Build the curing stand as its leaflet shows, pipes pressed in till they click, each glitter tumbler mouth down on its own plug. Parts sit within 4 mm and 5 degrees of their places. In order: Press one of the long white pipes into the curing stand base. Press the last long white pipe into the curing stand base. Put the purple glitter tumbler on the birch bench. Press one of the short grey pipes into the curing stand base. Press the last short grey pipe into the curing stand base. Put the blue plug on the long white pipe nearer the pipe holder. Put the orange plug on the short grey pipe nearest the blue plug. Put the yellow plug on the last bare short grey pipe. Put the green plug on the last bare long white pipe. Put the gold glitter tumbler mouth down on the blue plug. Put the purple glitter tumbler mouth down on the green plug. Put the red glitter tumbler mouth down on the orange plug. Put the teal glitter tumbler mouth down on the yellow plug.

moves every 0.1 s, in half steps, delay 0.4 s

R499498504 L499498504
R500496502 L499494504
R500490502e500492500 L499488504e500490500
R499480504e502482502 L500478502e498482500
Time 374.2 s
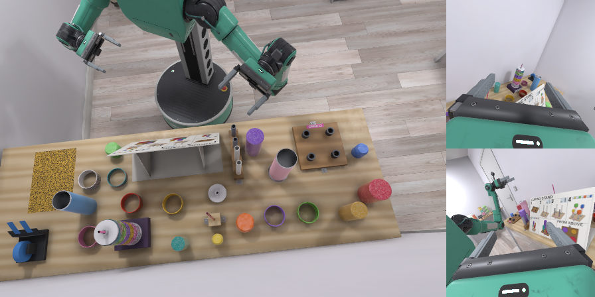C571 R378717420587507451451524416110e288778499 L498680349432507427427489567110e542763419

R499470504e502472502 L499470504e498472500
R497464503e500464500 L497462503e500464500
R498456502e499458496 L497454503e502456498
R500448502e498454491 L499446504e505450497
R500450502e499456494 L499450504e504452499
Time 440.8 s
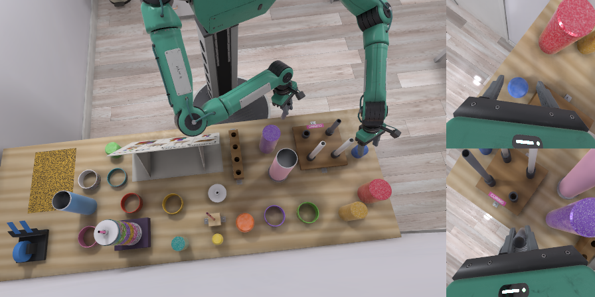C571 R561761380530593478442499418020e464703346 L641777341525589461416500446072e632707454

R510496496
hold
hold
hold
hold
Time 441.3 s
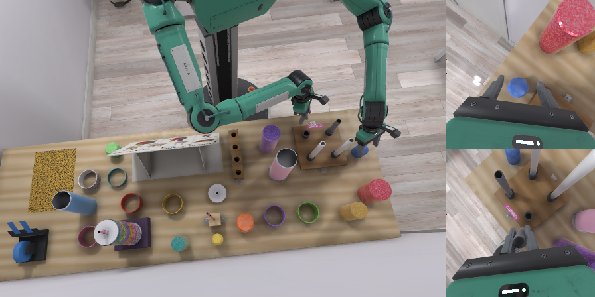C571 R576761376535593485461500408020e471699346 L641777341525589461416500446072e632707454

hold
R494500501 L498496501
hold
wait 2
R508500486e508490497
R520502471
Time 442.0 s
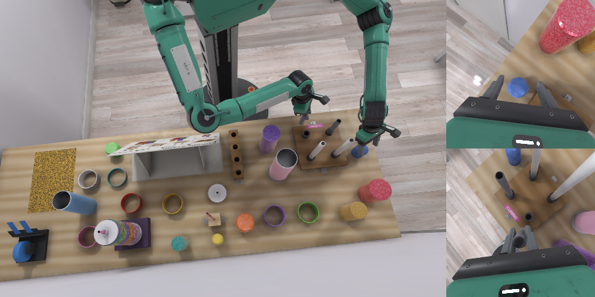C571 R575761376535593485461500408020e471699346 L641777341525589461416500446072e632707454

R528506461
R527510457
R519516470
R508522483
R501522494
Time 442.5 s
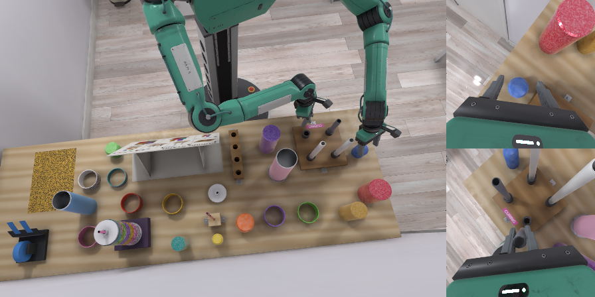C571 R580762370535593485461500408020e474698346 L641777341525589461416500446072e632707454

R498518501
R497514502
R497510502
R498506501
hold
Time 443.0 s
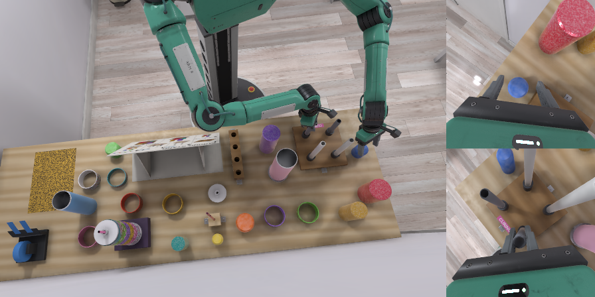C571 R583767365535593485461500408020e475699347 L641777341525589461416500446072e632707454

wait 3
R498496501
hold
R498496501
hold
hold
R498504501
R498512501
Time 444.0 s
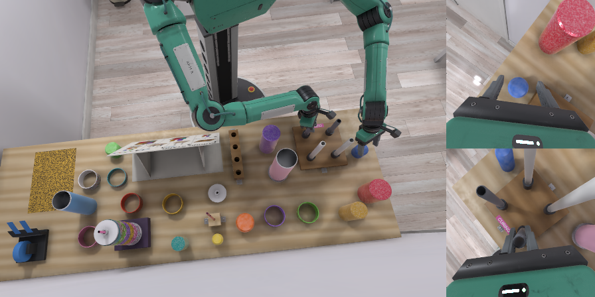C571 R583770365535593485461500408020e475700348 L641777341525589461416500446072e632707454

R498518501
R498522501
R498526501
R498528501
R498536501
R497542499
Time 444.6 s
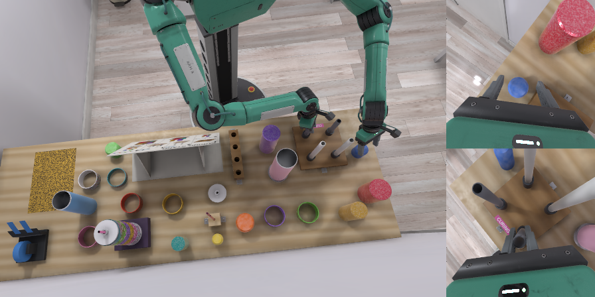C571 R583773365535593485461500408020e475701349 L641777341525589461416500446072e632707454

R497542499
L501500497
hold
hold
R498520501 L500512500
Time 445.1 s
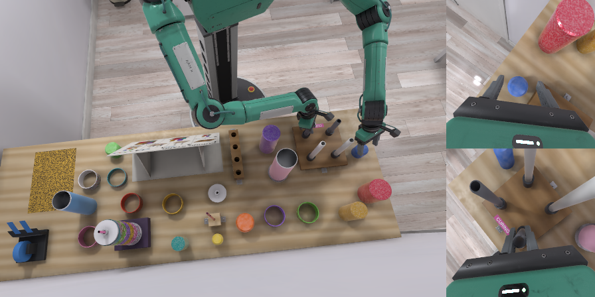C571 R583774365535592485461500408020e476702350 L641776341525589461416500446072e632707453

R498500501 L501528502
R498496501 L499544503
L496550505
L494550506
L496544505
L496530500
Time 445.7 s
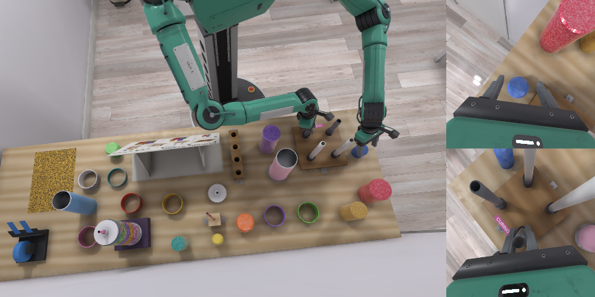C571 R583774365535592485461500408020e475702349 L642781341525589461416500446072e630709453

L498518501
hold
L497500502
R498496501500500500523 L496498500500498500473
hold
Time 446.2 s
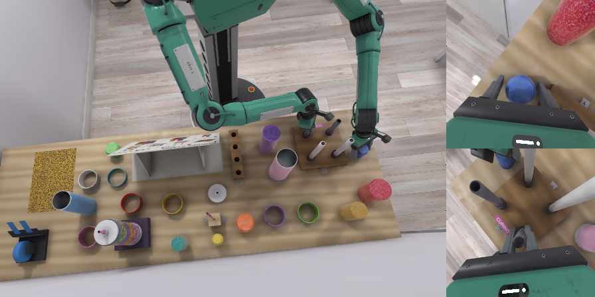C571 R583774365535592485461500408020e475702350 L641793342525589461416500446072e626713451

hold
L498498501
hold
hold
hold
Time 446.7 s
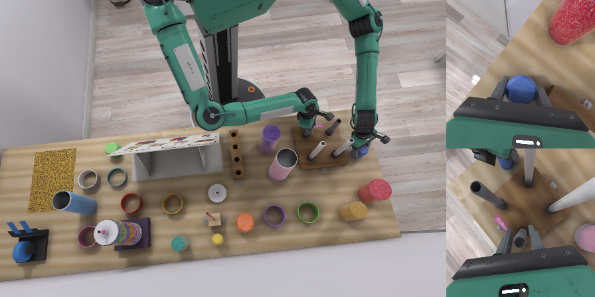C571 R583773365535592485461500408043e475702350 L641794342525589461416500445049e626713451

hold
hold
hold
R498498501
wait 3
R498480501 L498478501
R498456501 L497456502
R496426500e502464477 L497428502
R494404499500500500540e500452469 L494404501499502498500
R489396490500502500540 L491392501
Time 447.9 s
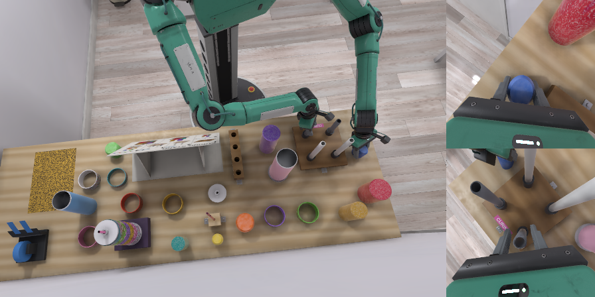C571 R583773365535592485461500408043e475701349 L641793342525589461416500445046e627712451

R482398478500504500540 L485392502500502500500
R471404461502506499525 L478392502501504502500
R458416448499508498500 L471396502501504502500e524464497
R447432434498510497500 L461398501500506500500e520466495
R442450425499512498500 L450404503500508500500
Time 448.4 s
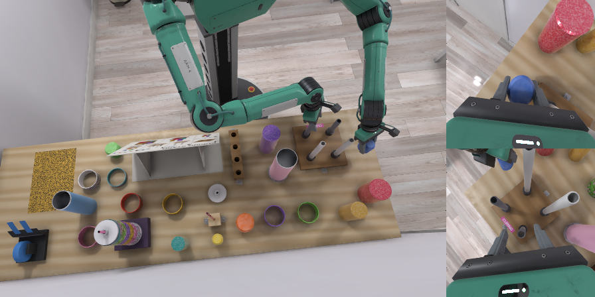C571 R581750363535592484460500408080e473689341 L640770342525588460416500446046e634704456

R439468420499514498500 L439412505500510500500
R437482417498514497500 L430418506500510500500
R433494412498514497500 L416430505500512500500
R433500412498514497500 L404446505502514499500
R433506412498514497500 L397462505502516499500
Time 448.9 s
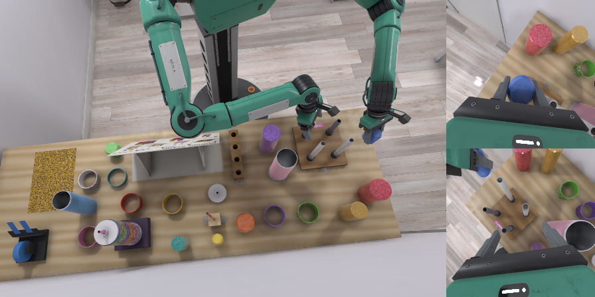C571 R570732348535592481453500412094e461682334 L631745342523588459413499450046e639697456

R434510414498514497500e437492497 L394474504500518500500
R435510415499514498500 L394488507500516500500
R434510414497514499500 L390502509500516500500
R434512416496512498500 L395516506500516500500
R433514415496514498500 L403526506501516502500
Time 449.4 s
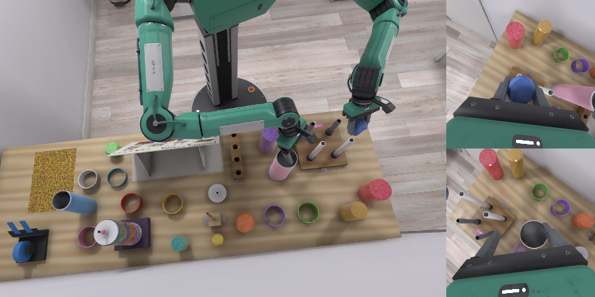C571 R553731324535590475441500419094e440680331 L607728343518588457408500462046e638696449

R437518417498514497500 L437532504500510500500
R435524415498514497500 L467534504
R439532420496512498500 L490522504
R441540424496512498500e483508506 L499506503499502503500
R443554427497512499500e490512506
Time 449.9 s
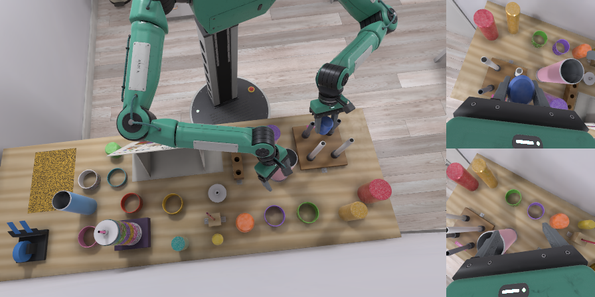C571 R533735297533589468430500428094e423679332 L577731345511589455403500477046e629703439

R449564433497512499500e500520507 L501496502500500500500
R459574445497510499500
R466584457497508499500 L499498503
R475592471
R482594483497504499500
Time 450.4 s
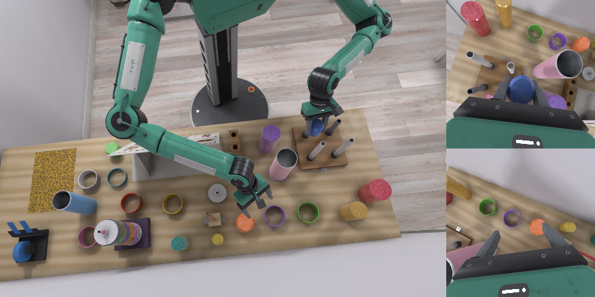C571 R517748275531588463422500437094e417682334 L575735345510589454402500479046e628705440

R493574493
R497548499
R499522503
hold
hold
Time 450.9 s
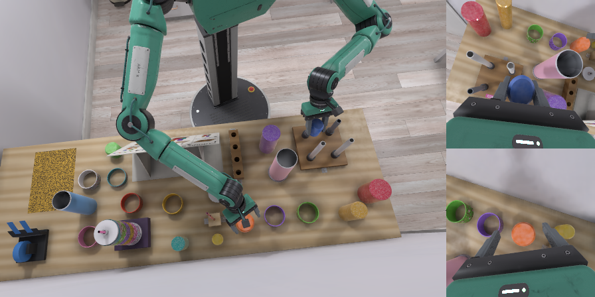C571 R510772265529587460419500442094e422692338 L575735345510589455402500478046e628705440

hold
hold
R501498502 L501498502
R502498503
L501500502
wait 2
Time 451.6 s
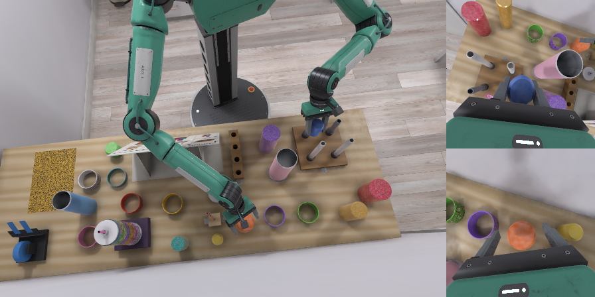C571 R510777265529587460419500442094e423694338 L575735345510589455402500478046e628705440

hold
L510498494
L520500483
L530502469
L536506463
L537512465
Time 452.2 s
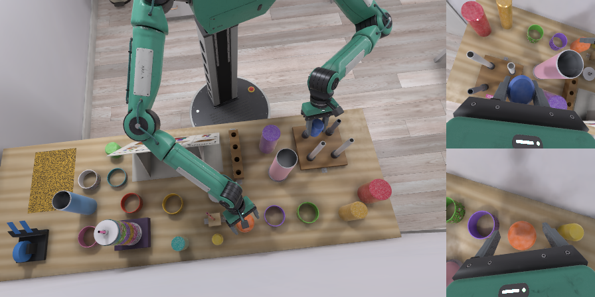C571 R510777265529587460419500442094e424694338 L575736345510589455402500478046e628705440

L530518472
L517522485
L504522495
L498518501
L499512503
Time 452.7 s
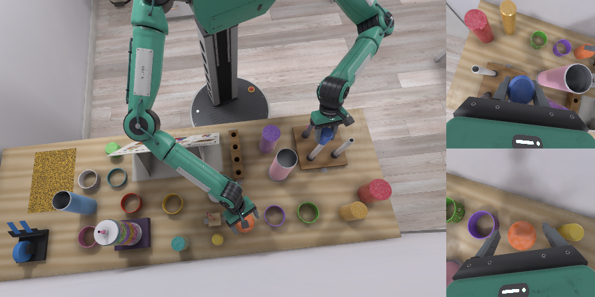C571 R510777265529587460419500442094e424694338 L584738336510589455402500478046e629703438

L498512504
L497512502
R501498502 L494510501
L494510501
L494508501
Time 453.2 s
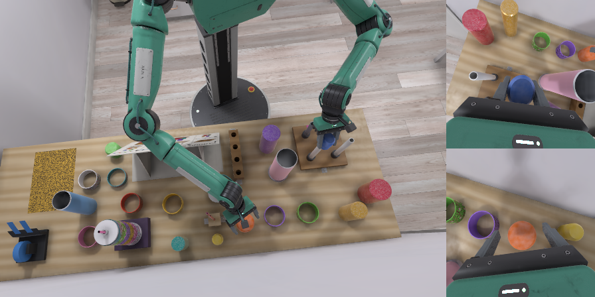C571 R510777265529587459419500442094e424694338 L586742334510588454402500478046e628704439

L496506500
L498506501e501496497
L502506503
hold
hold
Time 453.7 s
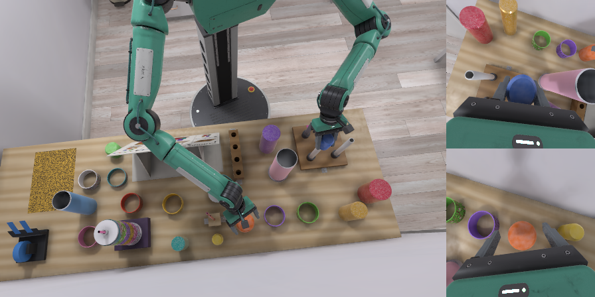C571 R510777265529587460419500442094e424694338 L585745334510588455402500478048e627705438

L501496502498500501492
hold
hold
hold
hold
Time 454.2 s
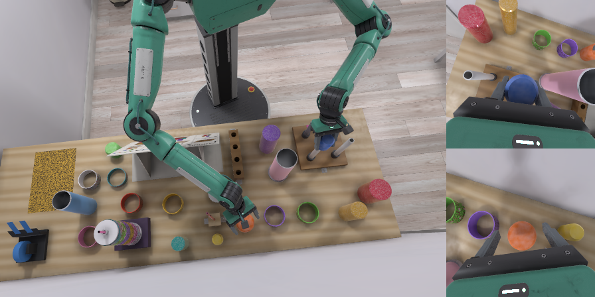C571 R510777265529587460419500442094e424694338 L585746334510589455402500479052e627705439

R501510502 L499510503
R503526501 L499522503
R504546502 L499528503
R503556501 L501526502
R499554503 L499522503
R498546504 L501514502
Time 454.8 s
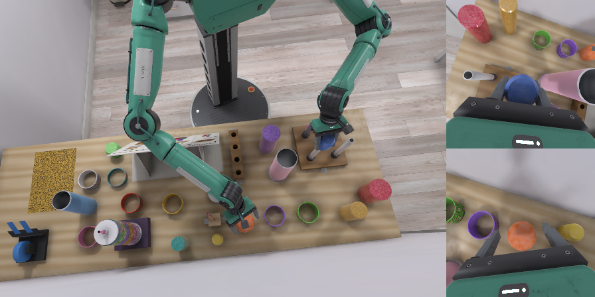C571 R510779265529587460419500442094e425695339 L585747334510588454402499478053e627706439

R499532503 L501506502
R499516503
R499504503
R499500503
R499498503500500500468 L501498502502500499517
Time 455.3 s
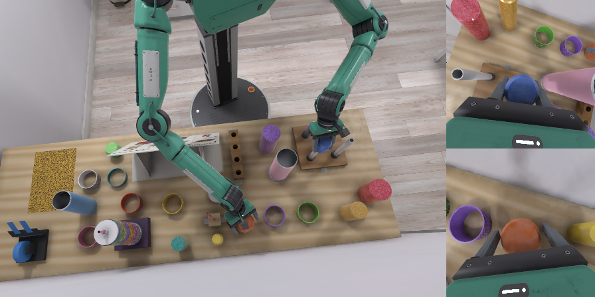C571 R511793265529587460419500442094e433702342 L585753334509588454402499479053e626707440

hold
hold
hold
hold
hold
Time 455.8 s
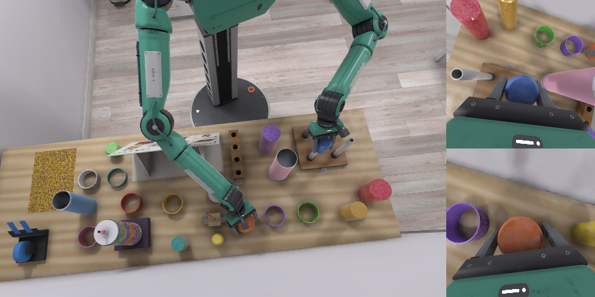C571 R511795265529587460419500442077e433702342 L585753334510589455402500479070e626707440

hold
hold
hold
R498498501500500500497
R498498501500500500496
R499498503500500500509
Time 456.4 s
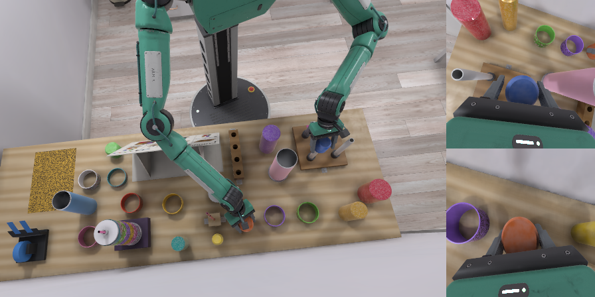C571 R511795265529587460419500442062e433702342 L585753334510589455402500479070e626707440

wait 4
R499478503 L499484503
R500454504 L499464503
R501424506 L500442504
R502404511 L508428509500498500500
R507392515500498500500 L533432527500490500500
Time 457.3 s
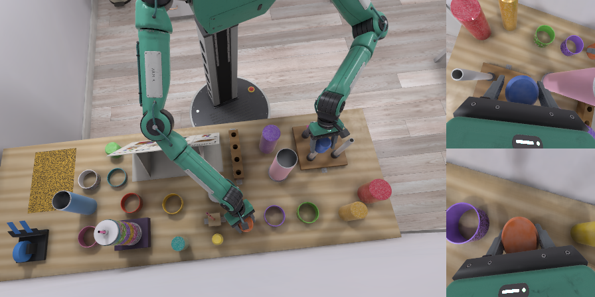C571 R511795265529587460419500442062e432701342 L585753334510589455402500479070e626707440

R512394523500494500500 L556448545503484501485
R517396532500492500500 L572464554503482501500
R521400541500492500500 L578474557503480501500
R527406551500490500500e483462487 L579480562503480501500
R531416561500488500500e488464489 L576482558503480501500
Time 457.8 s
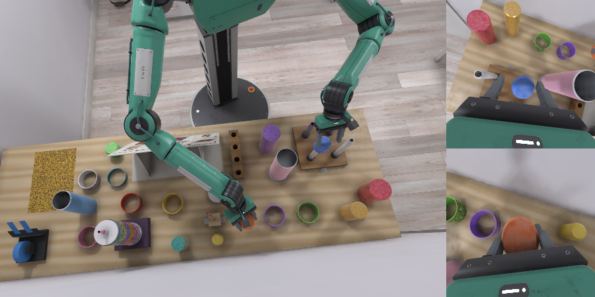C571 R511774266529587460419500441062e423693338 L588739336511589455403500475070e630702440

R537424571502484499500 L579482559503480501500
R540434579502484499500 L577482560503480501500
R544446586500482500500 L576482561503480501500
R546458589500480500500 L576482558503480501500
R548466593500480500500 L575482557503480501500
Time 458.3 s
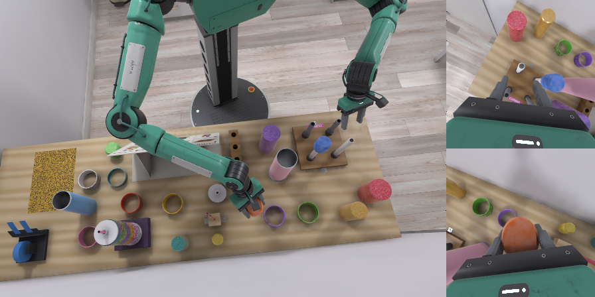C571 R519746280533587462426500433062e414681335 L612731354519590461410500456055e642693461

R549474597500480500500 L569482554503482501500
R550482599502480499500e535500492 L553486543503486501500
R550488599502480499500 L534490528500490500500
R547494598500480500500 L516494514500494500500
R547500598501478502500
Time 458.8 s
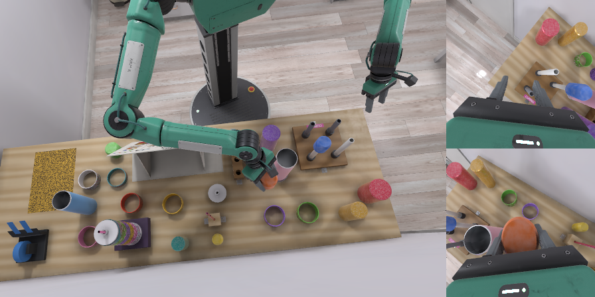C571 R530734302539587468437499422062e416680334 L631727368524591466419500441055e647685475

R547504598501480502500
R547508598500480500500
R547510598502480499500e556516503
R547512598502480499500e559516503
R545520595500480500500e560524510
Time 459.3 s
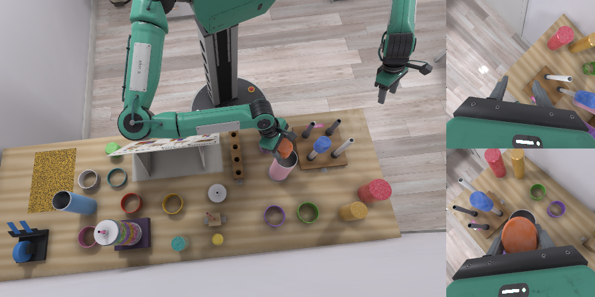C571 R545731332544587478455499410062e430683333 L640725375526591469424500435055e649681482

R542532590500480500500e559530515
R536552577500484500500e550536520
R526568561500488500500e536542524
R513562536501492497500e518536522
R502546515
